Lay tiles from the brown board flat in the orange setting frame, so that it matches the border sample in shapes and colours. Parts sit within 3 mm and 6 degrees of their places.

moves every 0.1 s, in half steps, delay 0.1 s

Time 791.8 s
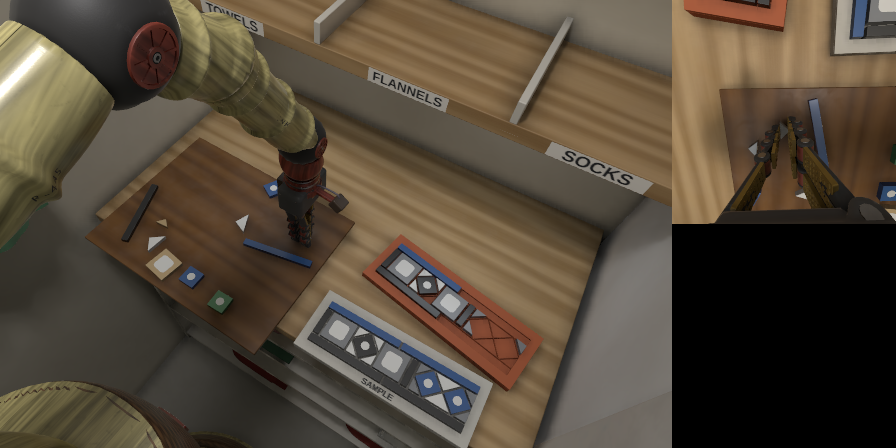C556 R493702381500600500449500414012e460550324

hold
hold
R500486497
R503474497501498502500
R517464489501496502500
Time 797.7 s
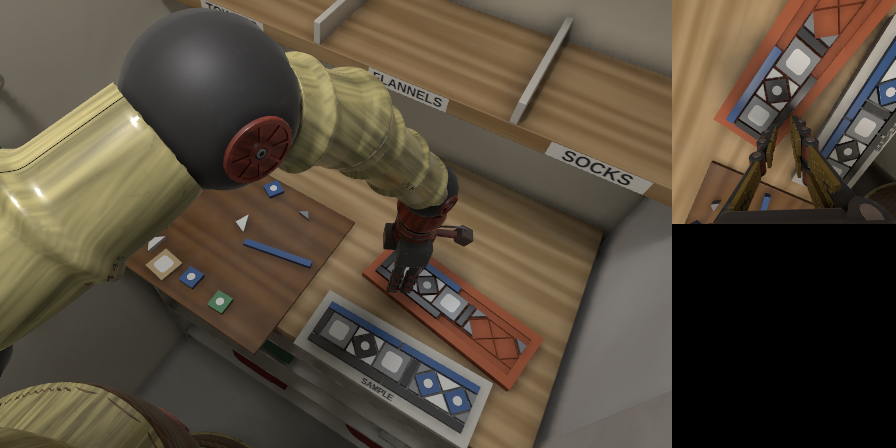C556 R534695353501600500493500400023e478547306

R387496536500518503500
R387498536501518502500
R387498533500518500500
R390498533498518501500
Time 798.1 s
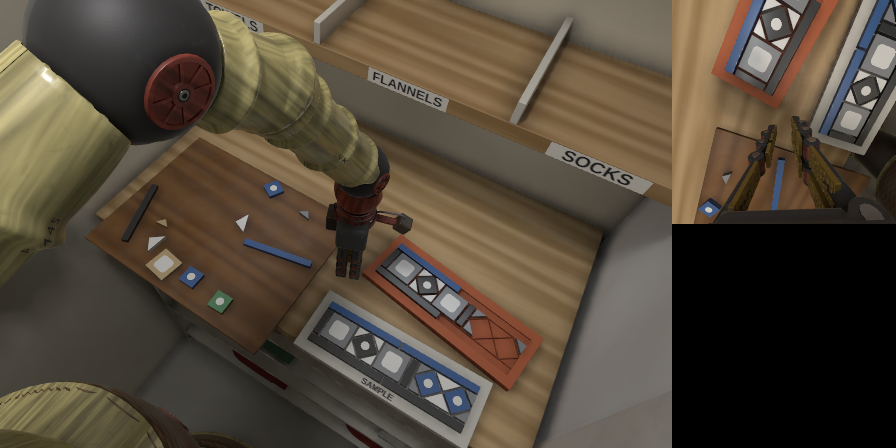C556 R510695361501600500480500402024e466542311

R394502532500518503500
R412506528501514502500
R430508521501512502500
R456508513
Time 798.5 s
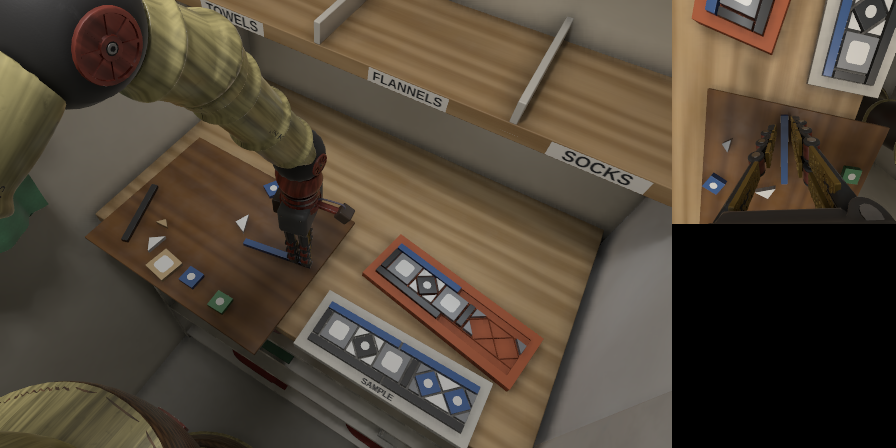C556 R489696368501600500469500405024e456541315

R477508503501504502500
R492506499
R499504498
hold
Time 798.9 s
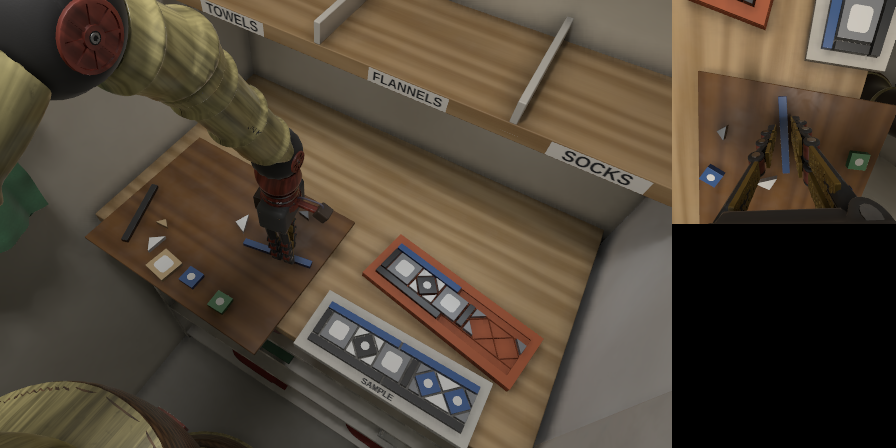C556 R484698369501600500466500406024e455542317

hold
R500496497
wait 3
R502498496
Re513502513
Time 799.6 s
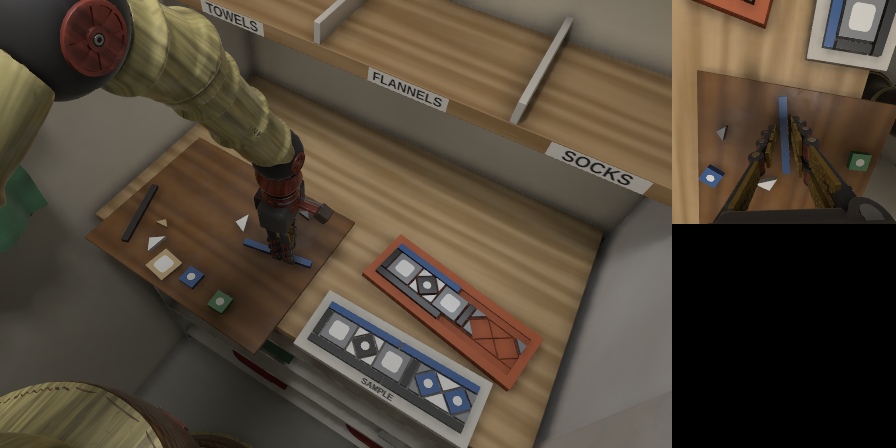C556 R485698369500600500466500406024e455542317

R502498496
hold
hold
hold
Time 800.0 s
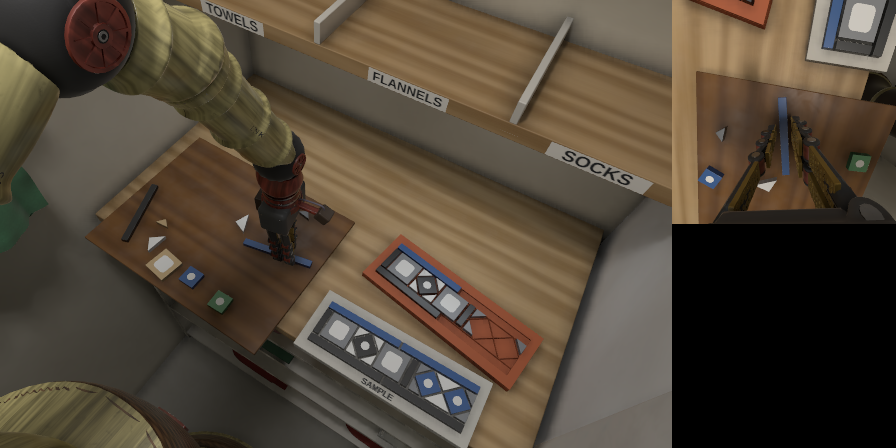C556 R485698369500600500466500406024e456542317

R502504499
R502514499
R502518499
R502512499
R500504497
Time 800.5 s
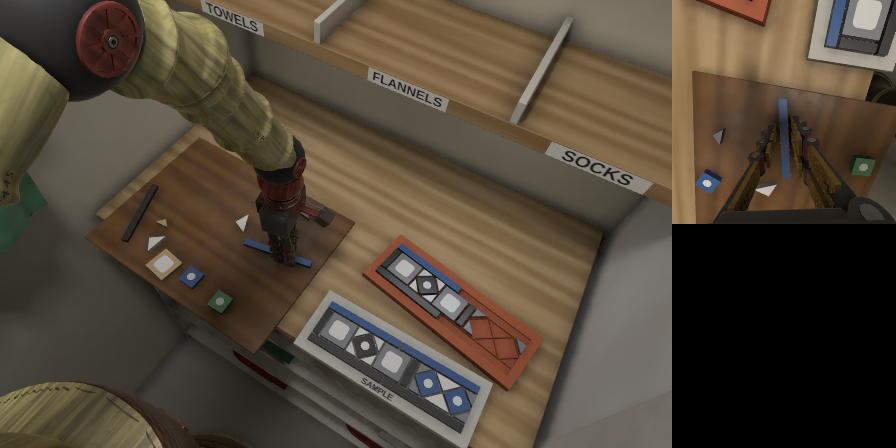C556 R485702369500600500466500406024e457544319

hold
hold
hold
R502496499500500500487
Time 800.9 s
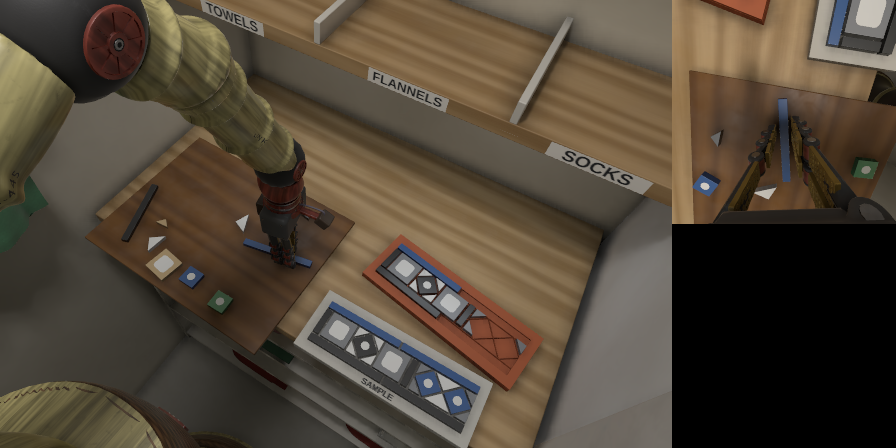C556 R485702369500600500466500406024e457545319

hold
hold
hold
hold
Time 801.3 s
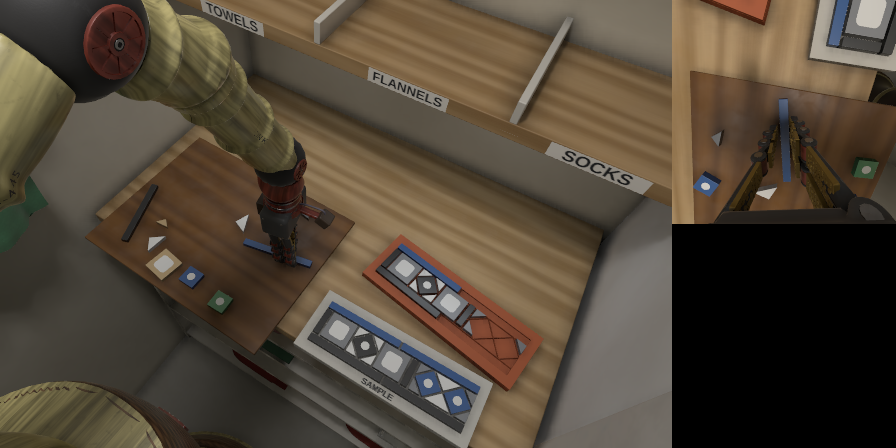C556 R485702369500600500466500406014e457545319

hold
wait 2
R500486497
R502474496
R519462492501502502500
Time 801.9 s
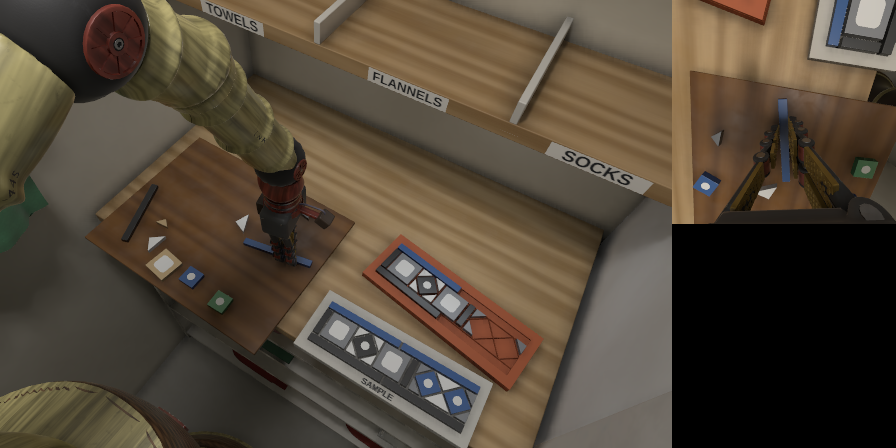C556 R485701369500600500466500406014e456543318

R543462483501504502500
R578472472500508500500
R603486462498510501500
R618494458498512501500
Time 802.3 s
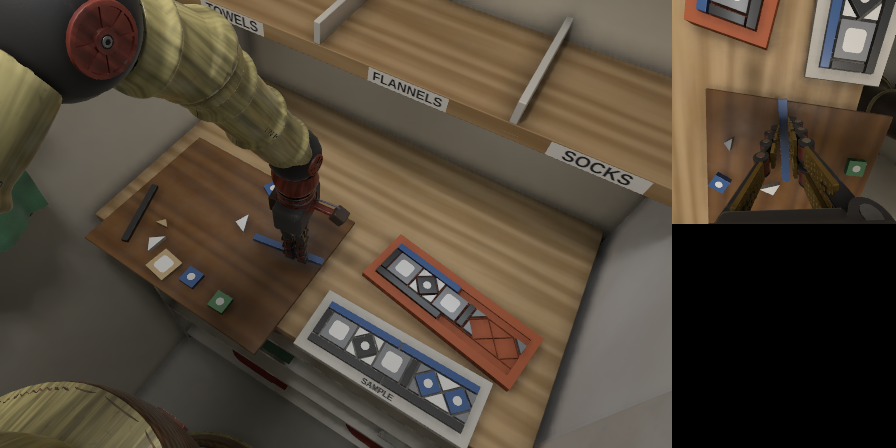C556 R497695365500600500462500407014e463541312

R624498456499512498500
R624498456500512497500
R624496456500514497500
R624496456500514497500
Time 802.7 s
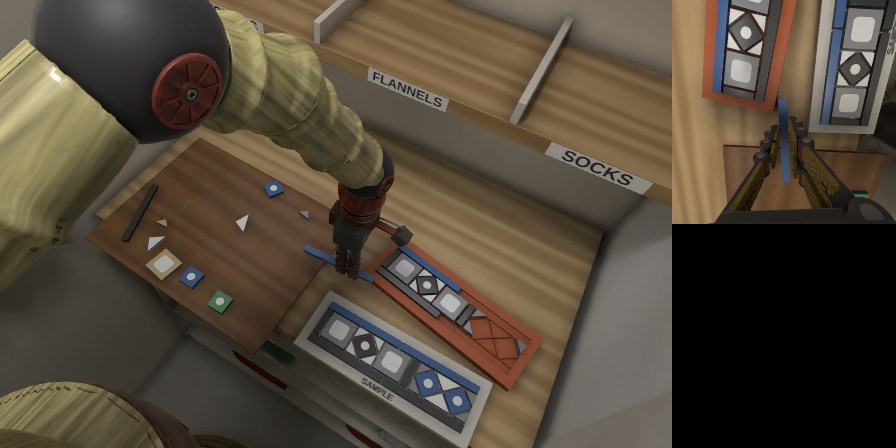C556 R523695356499600500454500411014e477545307

R624498456499512498500
R624498456499512498500
R625498457500514497500
R622498457500514497500
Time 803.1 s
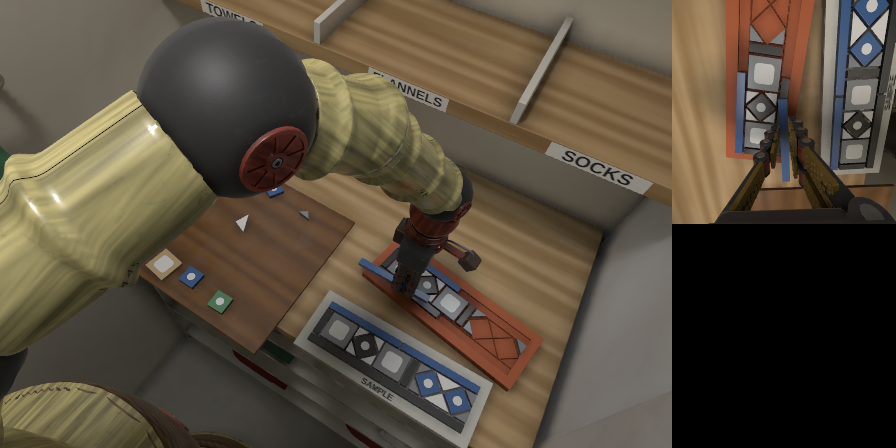C556 R550695347499600500446499416014e491553302

R622496457500512497500
R621498458500512497500
R615500460500512497500
R597504467499510498500
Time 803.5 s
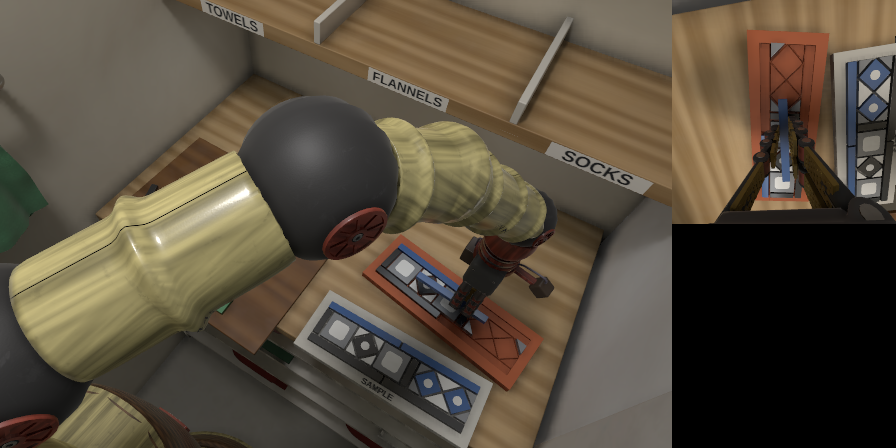C556 R576695337499600501438500422014e504564296

R577504474499508498500
R546504483
R524504491500502497500
hold
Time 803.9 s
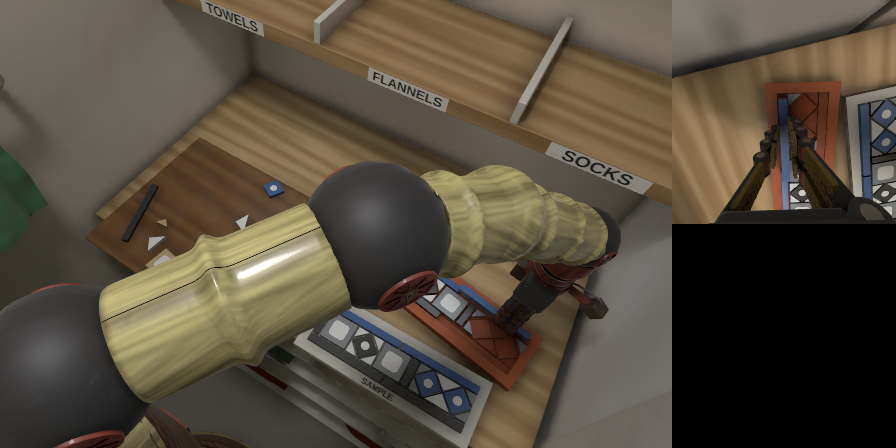C556 R591697332498600500434499425014e510572294

R499498498
R497498500
R497498500
hold
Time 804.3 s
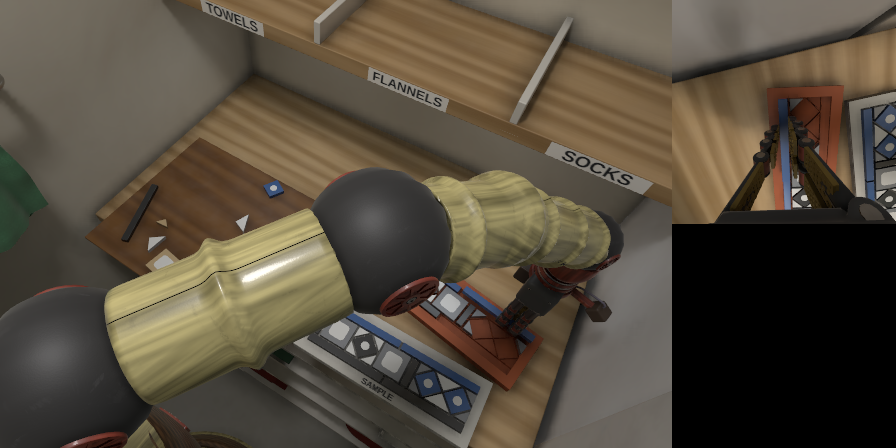C556 R592697332499600500434500425014e511572294

hold
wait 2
R493494501
hold
hold
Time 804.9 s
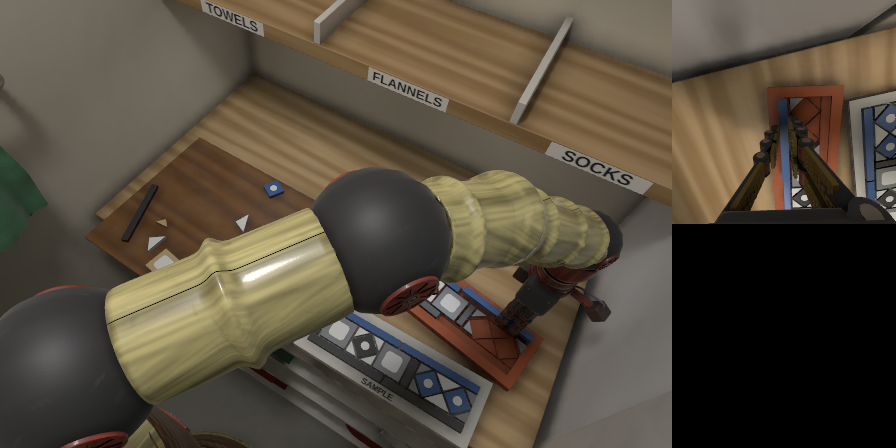C556 R591697333499600500434500425014e510572294

hold
R496504498500502500500
R496512498
R496514498
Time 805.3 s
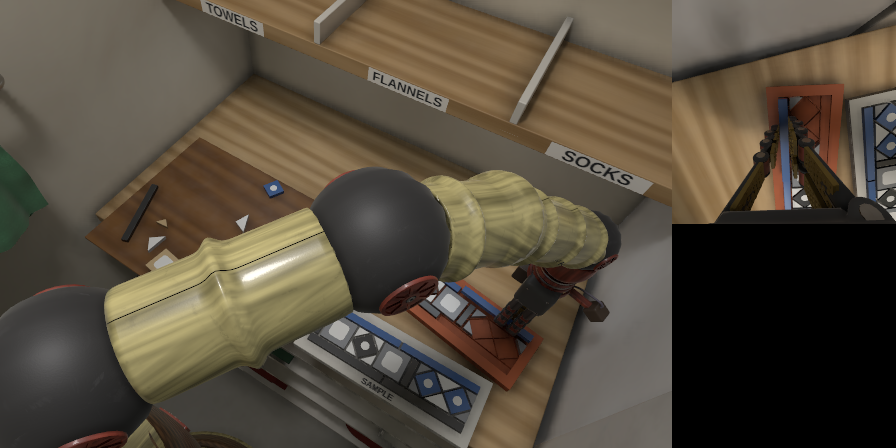C556 R591699332499600500433499425014e511573295

R497510500
hold
hold
hold
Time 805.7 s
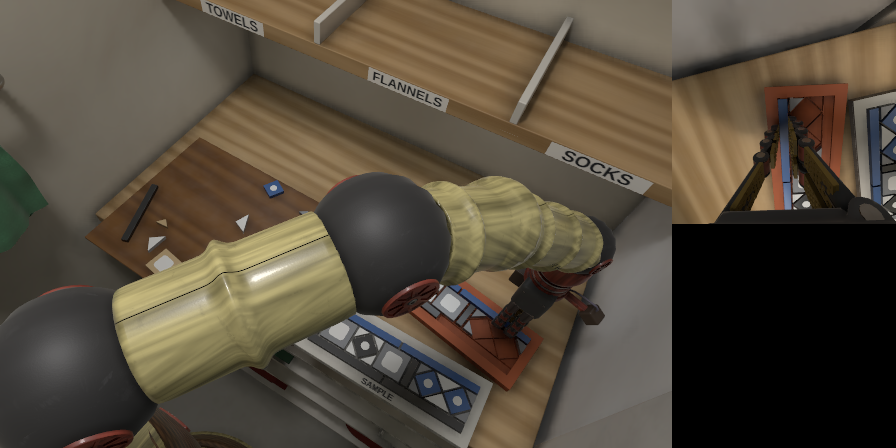C556 R591701333499600500434500425014e511574295

R496498498502500499510
R497498500502500499505
hold
R499496498
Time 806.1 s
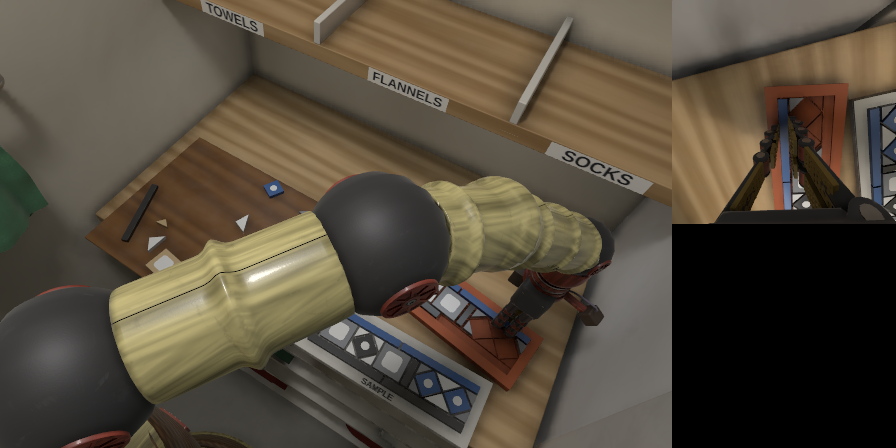C556 R591701333500600501434500425018e511574295

hold
hold
hold
hold
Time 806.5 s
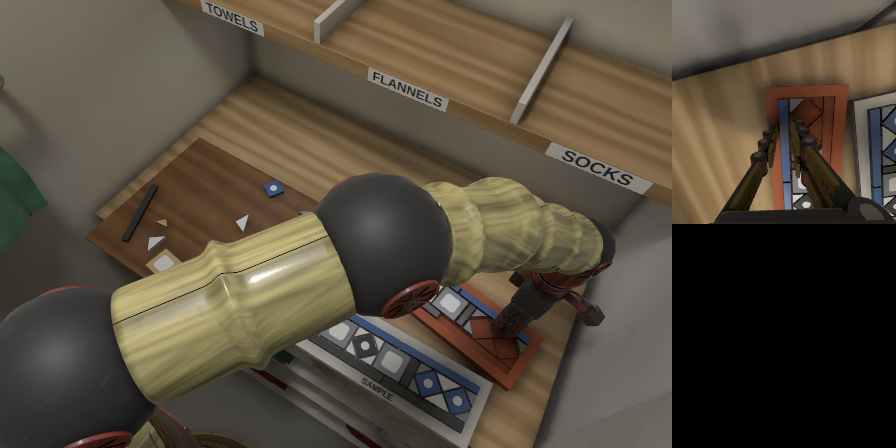C556 R591701332500600501434500425019e511574295

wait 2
R497486500
R493476501
R475468505499506498500
R454466510499512498510
R420474519500518500500
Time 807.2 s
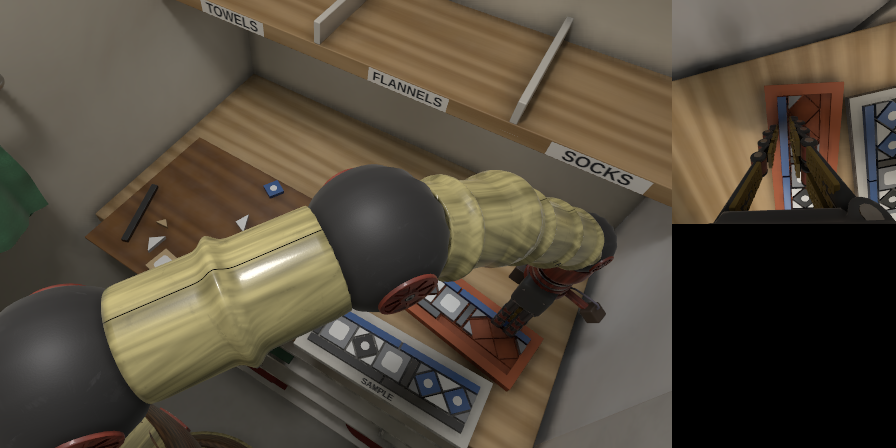C556 R588697333500600500431500427019e507567295

R391484525498524501500
R373494529498528501500
R372496530498532501500
R369498530500532503500
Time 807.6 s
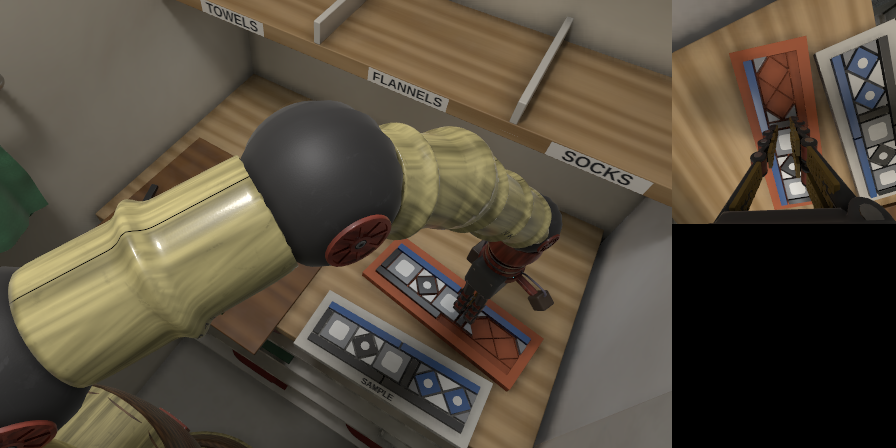C556 R566695339501600500419501441023e495555299

R369496530501530502500
R372496530501530502500
R372496530500532503500
R370496531500532503500
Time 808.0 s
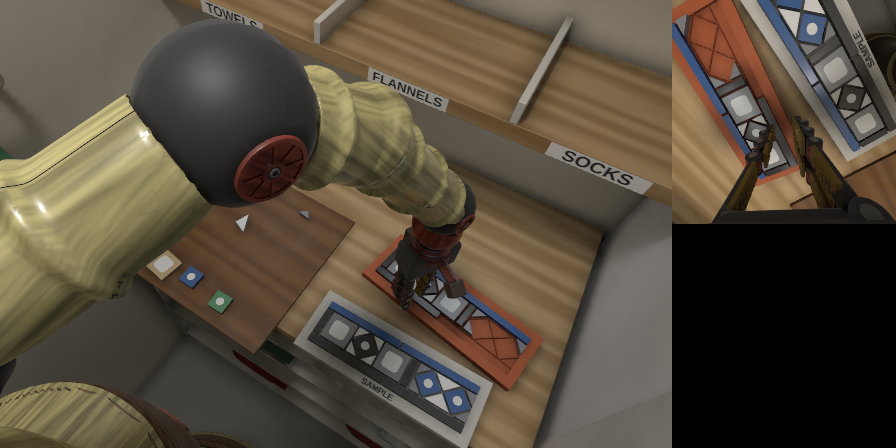C556 R538695345501600500408501461029e481546302

R370496531500530503500
R370496531500530503500
R369496530500532503500
R370496531501532502500
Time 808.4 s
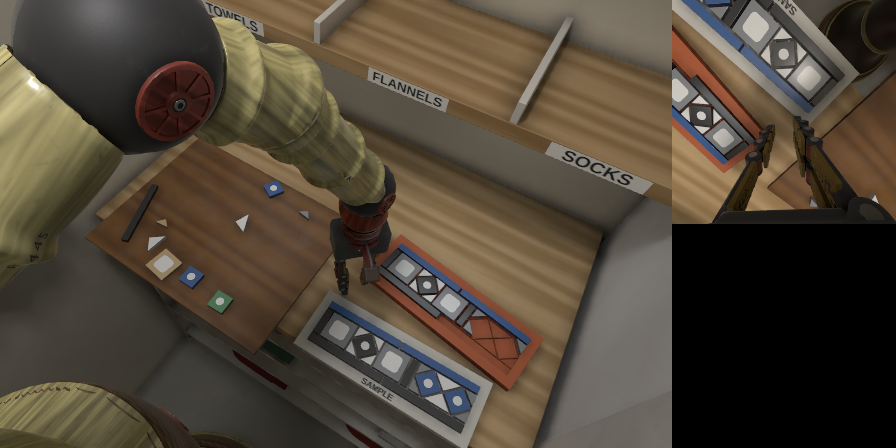C556 R511694352501600500401501483029e467540307

R370498531501530502500
R372498530500530503500
R373496531500530503500
R373496531500530503500
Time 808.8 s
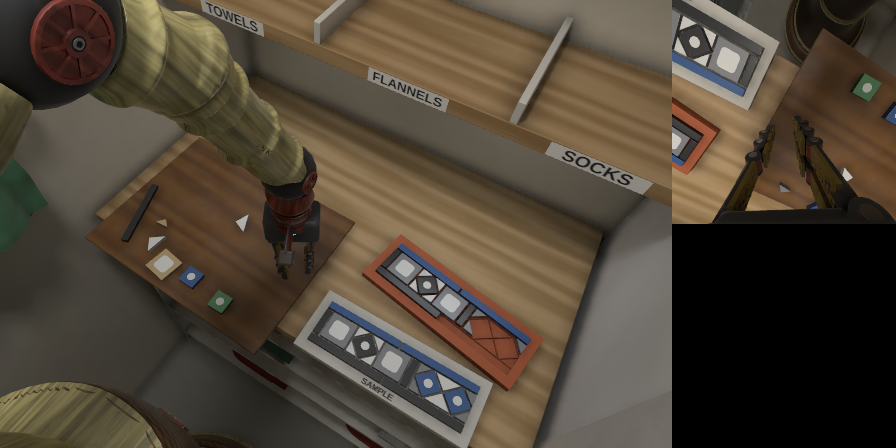C556 R483694359501600500400501506029e452536311

R373496531501532502500
R372498530501532502500
R372496530500530503500
R373496531501530504500
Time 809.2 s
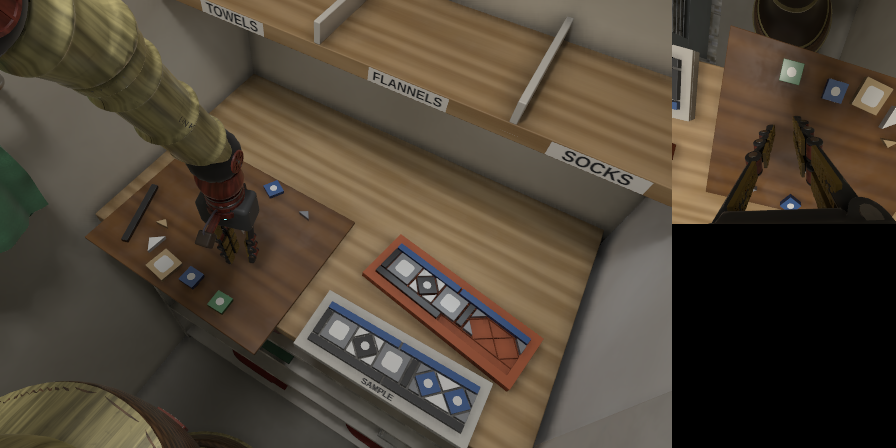C556 R456694366502600500404502529029e437535315

R374498533501530504500
R376500532501530504500
R382502529501530502500
R398504524501526502500
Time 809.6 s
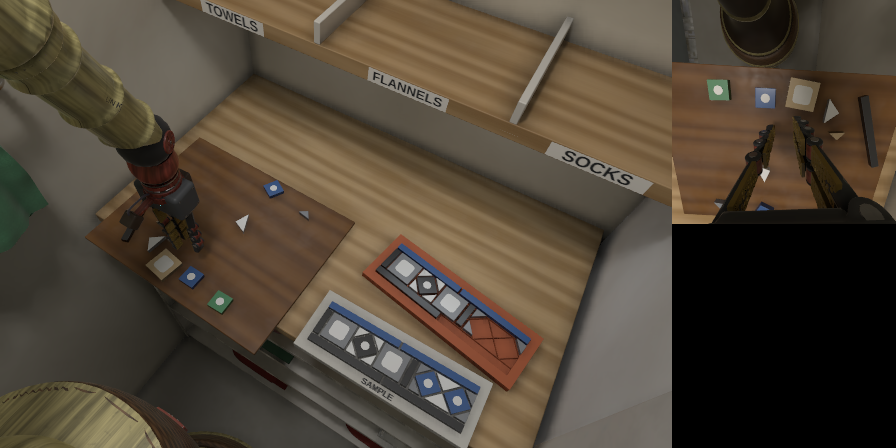C556 R429695373501600500413501549029e422536319

R418506520500520503500
R447508515501512504500
R474508509503506503500
R491504502
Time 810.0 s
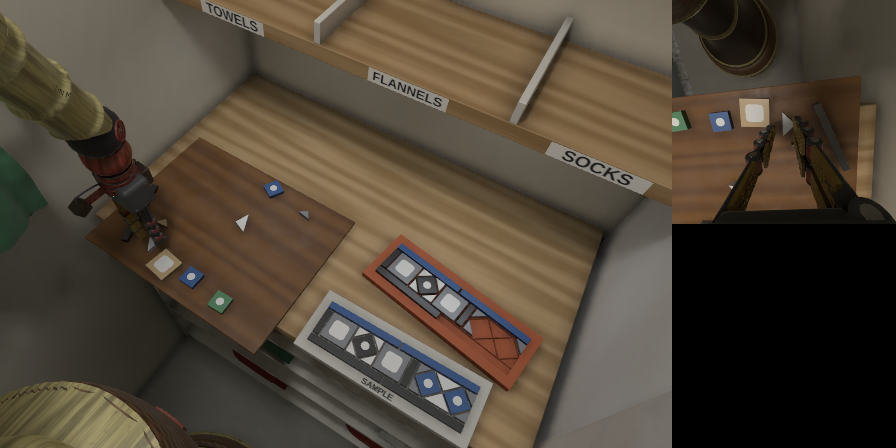C556 R414697377501600500420501560029e416538322

R497500500
hold
hold
R502498499
